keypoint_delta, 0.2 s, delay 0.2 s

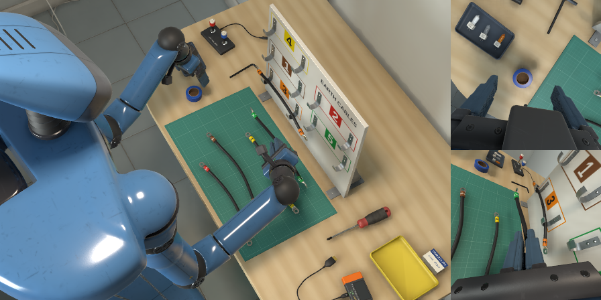R 112 1640 968, -4 46 89, 65 -66 38, 8. L -137 1667 1243, 19 96 19, 77 -3 -64, 94. Base. Camera 2544, -2 86 50, 100 2 0

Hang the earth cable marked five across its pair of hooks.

R535477458536468518519471508 L500500500 B500500500
